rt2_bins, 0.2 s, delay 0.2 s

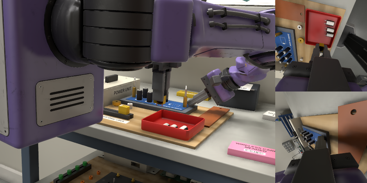R 615 -85 37, -8 78 -62, 7 -62 -78, 0. L 412 -94 95, 1 1 -100, -99 -11 -2, 15. Base. Camera -258 -519 288, 78 58 -23, 61 -79 5

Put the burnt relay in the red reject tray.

0 128 128 128 128 128 128 255 128 128 128 128 128 128 254 128 128 128
